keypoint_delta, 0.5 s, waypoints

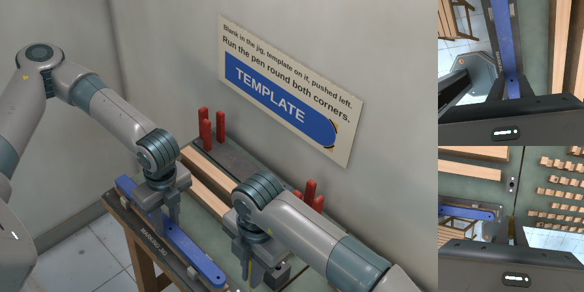R 60 924 529, 0 100 0, 66 0 -75, 12. L -129 1000 710, -1 100 1, 75 0 66, 33. Base. Camera 1861, 0 72 70, 100 1 0

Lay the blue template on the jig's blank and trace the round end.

R500500500508500491492500509 L499517501475500478524500521 B500500500
